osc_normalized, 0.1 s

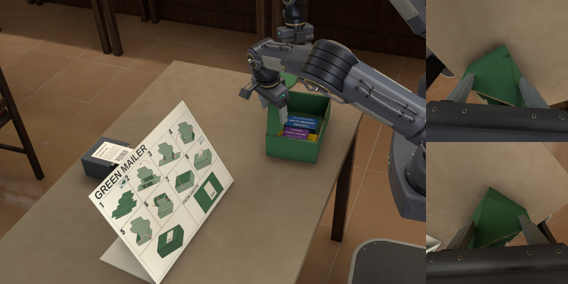R 518 -293 194, -7 19 -98, -80 -60 -6, 78. L 519 -4 193, -7 -20 -98, 80 -59 6, 79. Base. Camera 222 1169 1093, 30 -71 -64, -94 -33 -8

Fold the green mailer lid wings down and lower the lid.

[-0.007, 0.013, -0.004, 0.049, 0.028, -0.091, -0.27, -0.011, -0.009, -0.004, -0.042, 0.019, 0.087, -0.26, 0.000, 0.000, 0.000]
